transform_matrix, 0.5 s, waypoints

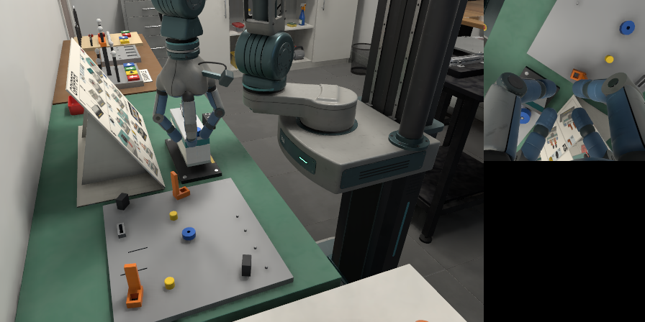R 431 64 1008, 0 -1 -100, 98 -18 0, 35, tips 0 -27 157, 27 0 158, 0 27 158, -27 0 157. Base. Camera 576 738 1359, -30 -79 -53, -93 36 -1
matrix: 0.180 0.984 0.001 0.431 0.984 -0.180 -0.006 0.064 -0.006 0.002 -1.000 1.008; gripper: 0.035; thumb: 0.000 -0.027 0.157; index: 0.027 0.000 0.158; middle: 0.000 0.027 0.158; ring: -0.027 0.000 0.157
base: 0.000 0.000 0.000

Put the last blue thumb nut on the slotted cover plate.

matrix: -0.711 0.703 -0.002 0.461 0.703 0.711 0.003 0.144 0.004 0.001 -1.000 0.976; gripper: 0.036; thumb: 0.000 -0.027 0.158
